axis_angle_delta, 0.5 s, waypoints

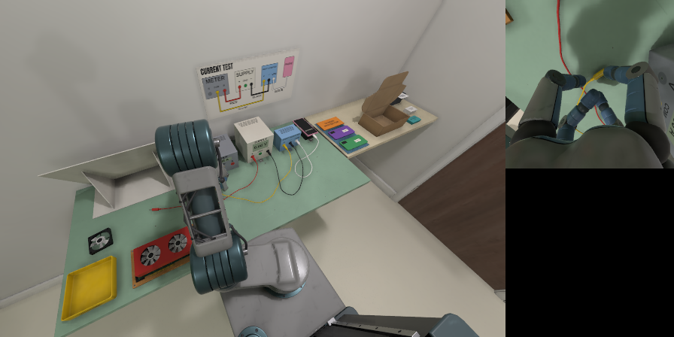R 461 62 49, -9 -5 -100, 43 -90 0, 25, tips 0 -22 157, 45 0 157, 0 22 157, 9 0 130. Base. Head -28 51. Camera 7 128 737, 55 -29 -78, -46 -89 0

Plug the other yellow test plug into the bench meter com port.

position: 0.5 0.1 -2.6; rotation: 0.09 -0.17 -0.98 4.6; gripper: 2.6; thumb: 0.0 0.0 0.0; index: 0.0 0.0 0.0; middle: 0.0 0.0 0.0; ring: 1.5 0.0 -2.4
head: 0.1 0.0
